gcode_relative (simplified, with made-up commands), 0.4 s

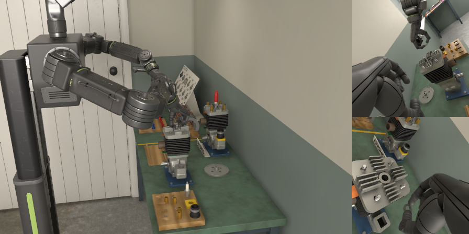R 474 -70 246, -10 -5 -99, 90 43 -11, 4, tips 15 26 90, 16 49 91, 5 37 54, -8 35 48, -18 35 44. L 448 229 312, 12 -29 -95, -35 88 -31, 18, tips 14 -18 90, 14 -60 91, 5 -36 62, -8 -34 55, -18 -32 50. Base. Camera 230 -1392 776, 17 93 -34, 98 -18 -2

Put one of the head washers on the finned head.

T1 G91 G1 X30.7 Y75.5 Z-6.2 A-0.7 B1.9 C2.9 S0.0
T2 G91 G1 X0.2 Y0.7 Z-0.2 A0.0 B0.0 C0.0 S18.3
